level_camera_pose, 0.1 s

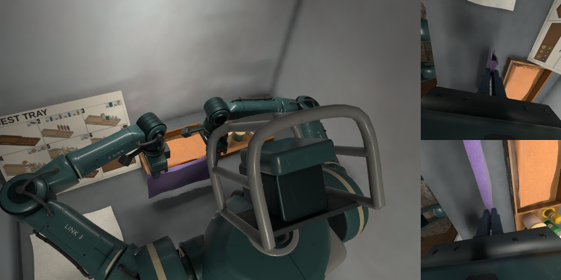R 59 733 581, -1 100 2, -42 -2 91, 5. L -111 732 503, -2 100 2, -43 -2 90, 6. Base. Camera 903, 6 74 67, 100 -8 0
R515683395499600502458498591005 L472683376498600502457498590006 B500500500

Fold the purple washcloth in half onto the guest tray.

R517682402499600503457497590005 L475682382498600503456497590004
